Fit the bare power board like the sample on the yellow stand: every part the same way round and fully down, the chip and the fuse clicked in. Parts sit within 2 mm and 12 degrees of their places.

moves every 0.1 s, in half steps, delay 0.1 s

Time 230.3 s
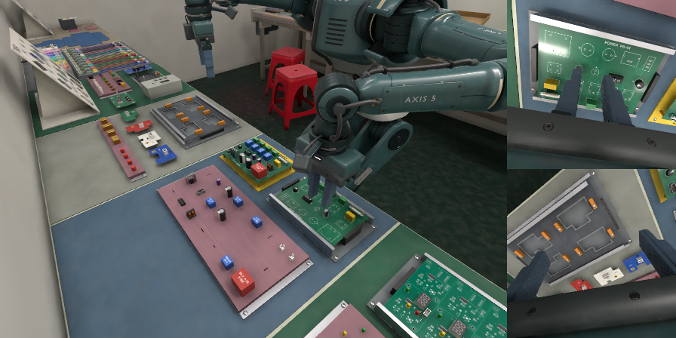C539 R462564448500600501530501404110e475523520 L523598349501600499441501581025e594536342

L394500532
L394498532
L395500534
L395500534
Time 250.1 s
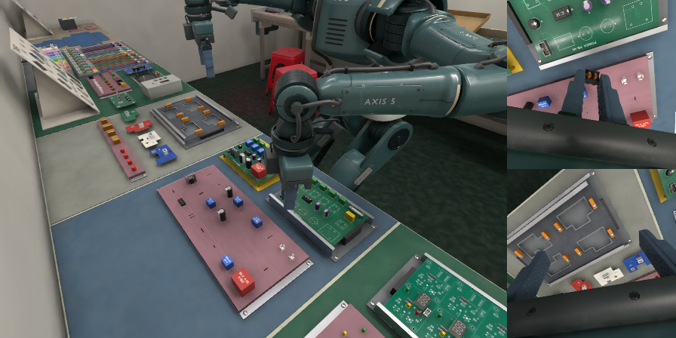C539 R462564448500600501530501404110e475523520 L518595342500600499521499402017e593536342

L606502485502440499500
L588508487500450500500
L567516489500460500500
L538524494500476500500
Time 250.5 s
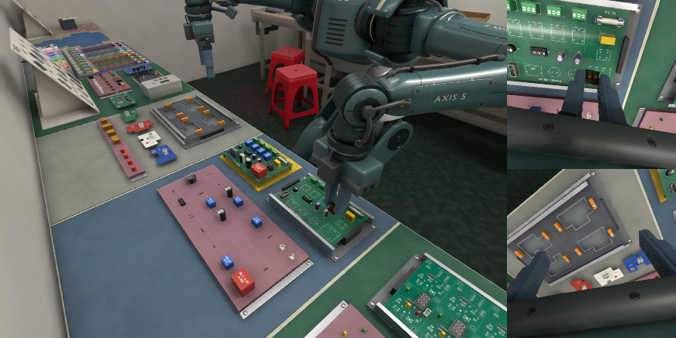C539 R463564448500600501530501404110e475523520 L537597340500600499555499417017e612533346

L518528497
L506528498502498499500
L502524499
L500514500500500500500
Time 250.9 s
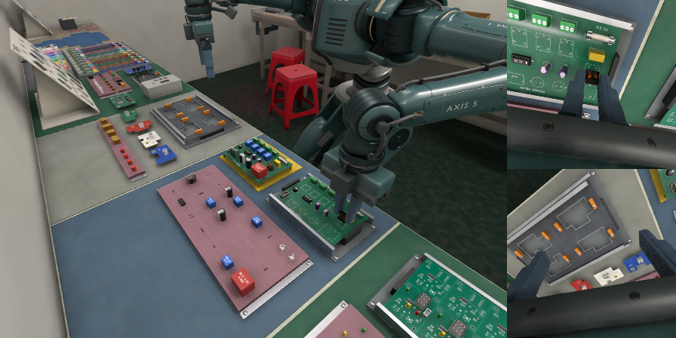C539 R462564448500600501530501404110e475523520 L540603340500600500559500419017e613533347

hold
L500500500
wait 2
L500502500498500501500
L500504500500500503500
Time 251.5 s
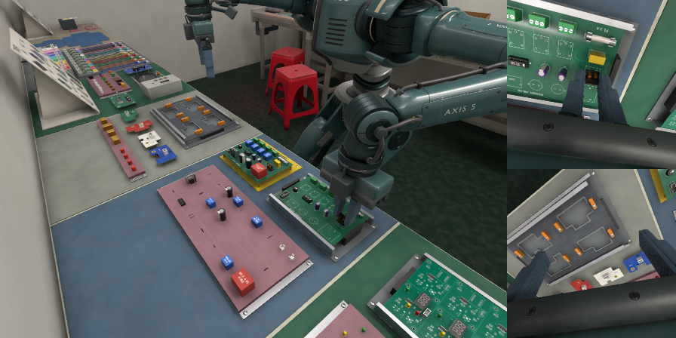C539 R462564448500600501530501404110e475523520 L539603340500600499559499419017e613533347

L500506500
L500506500
L500508500
L500508500
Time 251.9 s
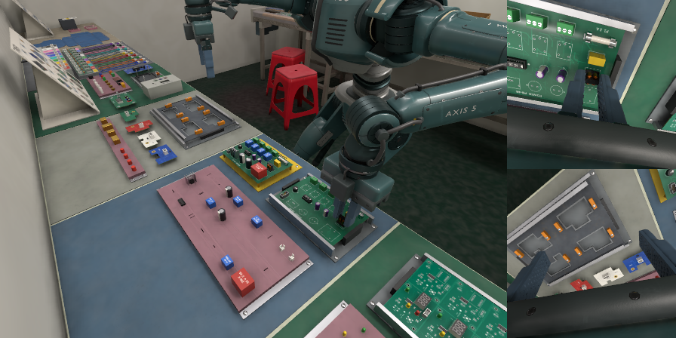C539 R462564448500600501530501404110e475523520 L540605340499600499559500419017e613532347

hold
hold
L500500500500500500522
hold
hold
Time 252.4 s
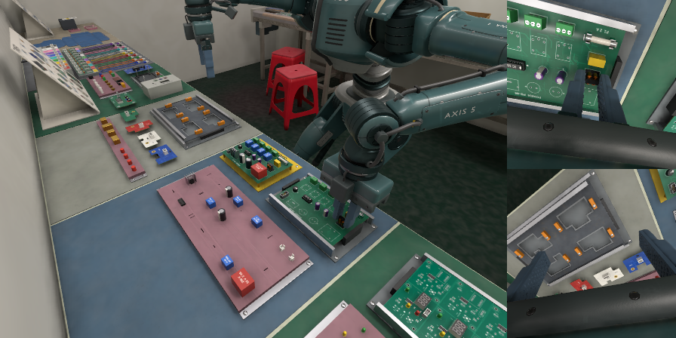C539 R462564448500600501530501404110e475523520 L540605340499600499559500419025e613532347

hold
hold
L496488498
L491476494
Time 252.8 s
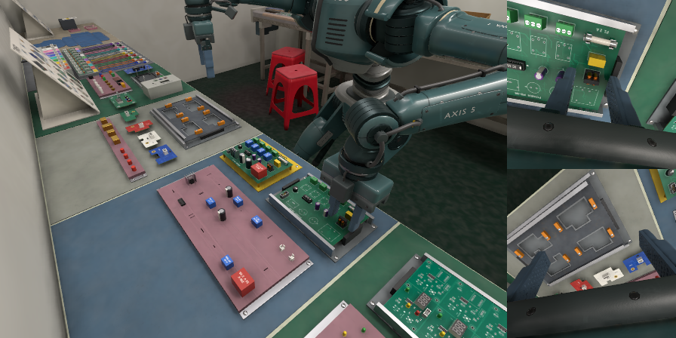C539 R462564448500600501530501404110e475523520 L540605340499600499559500419039e613532347

L472470483
L451472472
L427476460
L413482451
